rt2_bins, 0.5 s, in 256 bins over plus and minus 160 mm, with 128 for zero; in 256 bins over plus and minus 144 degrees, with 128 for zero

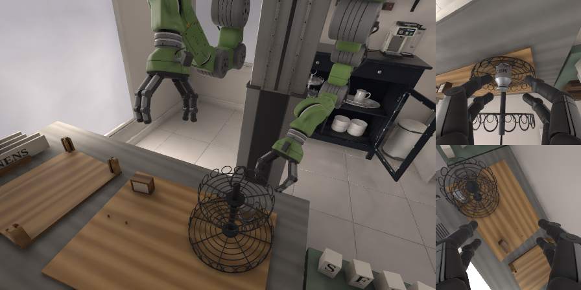R 548 -178 352, 38 16 -91, 83 -50 26, 103, tips 18 -60 147, 18 59 147, -18 60 147, -18 -60 147. L 410 86 115, 62 -25 -75, 38 93 1, 54, tips 19 35 147, 18 -35 147, -18 -35 147, -18 35 147. Base. Camera 946 89 614, -77 -26 -59, -36 93 6

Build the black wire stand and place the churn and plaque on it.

0 106 68 48 135 132 105 45 128 128 128 128 128 128 128 128 128 128 128 128 115 146 144 134 140 131 144 128 128 128 128 128 128 128 128 128 128 128 128 128 128 128
